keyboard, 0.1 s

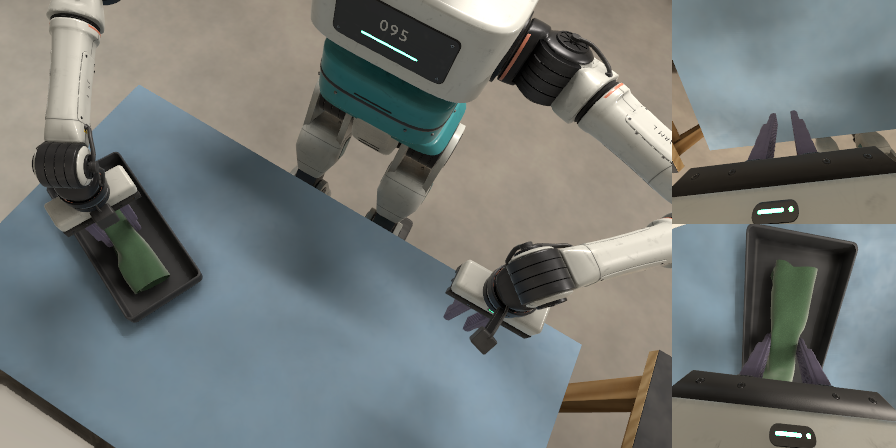R -305 875 323, 0 100 0, 79 0 61, 45. L 305 765 152, 0 100 0, -87 0 49, 26. Base. Camera 906, 11 92 38, 99 -12 0

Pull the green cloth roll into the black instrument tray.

R> a3 f2 s2 x10
